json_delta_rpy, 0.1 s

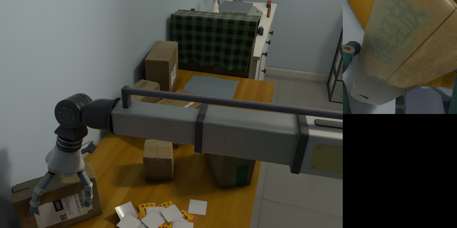R 881 128 115, 22 24 -95, -74 67 0, 134, tips 0 -75 147, 65 38 146, -65 37 147. Camera 403 592 724, 29 -80 -52, -94 -33 -1

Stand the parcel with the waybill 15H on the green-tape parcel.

{}
